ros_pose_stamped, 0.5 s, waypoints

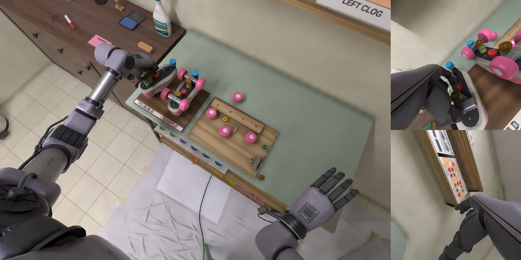R 443 -255 299, 75 -49 -44, 58 16 80, 96, tips 15 -12 123, 26 105 124, 5 106 125, -16 106 122, -40 102 103. L 540 494 156, -1 1 -100, -97 23 1, 10, tips 16 -28 108, 22 -61 109, 5 -44 63, -12 -42 56, -28 -40 51. Base. Head 33 69. Camera 207 30 869, 30 20 -93, 54 -84 0
right_pose: {position: {x: 0.4434, y: -0.2552, z: 0.2986}, orientation: {x: 0.633, y: 0.566, z: 0.139, w: 0.509}}
right_gripper: {position: 0.0960}
right_thumb: {thumb_x: 0.0150, thumb_y: -0.0120, thumb_z: 0.1231}
right_index: {index_x: 0.0259, index_y: 0.1054, index_z: 0.1244}
right_middle: {middle_x: 0.0050, middle_y: 0.1062, middle_z: 0.1253}
right_ring: {ring_x: -0.0161, ring_y: 0.1062, ring_z: 0.1217}
right_little: {little_x: -0.0397, little_y: 0.1020, little_z: 0.1032}
left_pose: {position: {x: 0.5404, y: 0.4941, z: 0.1559}, orientation: {x: 0.622, y: -0.783, z: -0.005, w: 0.001}}
left_gripper: {position: 0.0101}
left_thumb: {thumb_x: 0.0164, thumb_y: -0.0275, thumb_z: 0.1077}
left_index: {index_x: 0.0221, index_y: -0.0609, index_z: 0.1092}
left_middle: {middle_x: 0.0050, middle_y: -0.0443, middle_z: 0.0631}
left_ring: {ring_x: -0.0117, ring_y: -0.0424, ring_z: 0.0564}
left_little: {little_x: -0.0277, little_y: -0.0397, little_z: 0.0509}
base: {forward: 0.0000, left: 0.0000, turn_left: 0.000}
head: {pan: 0.575, tilt: 1.201}

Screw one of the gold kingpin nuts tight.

right_pose: {position: {x: 0.4438, y: -0.2553, z: 0.2989}, orientation: {x: 0.634, y: 0.566, z: 0.139, w: 0.509}}
right_thumb: {thumb_x: 0.0150, thumb_y: -0.0119, thumb_z: 0.1231}
right_ring: {ring_x: -0.0161, ring_y: 0.1062, ring_z: 0.1218}
left_pose: {position: {x: 0.5414, y: 0.4923, z: 0.1558}, orientation: {x: 0.239, y: -0.971, z: 0.001, w: 0.002}}
left_gripper: {position: 0.0000}
left_thumb: {thumb_x: 0.0160, thumb_y: -0.0344, thumb_z: 0.1059}
left_index: {index_x: 0.0213, index_y: -0.0541, index_z: 0.1059}
left_middle: {middle_x: 0.0050, middle_y: -0.0444, middle_z: 0.0630}
left_ring: {ring_x: -0.0116, ring_y: -0.0424, ring_z: 0.0563}
left_little: {little_x: -0.0274, little_y: -0.0398, little_z: 0.0508}
base: {forward: 0.0000, left: 0.0001, turn_left: 0.000}
head: {pan: 0.572, tilt: 1.200}
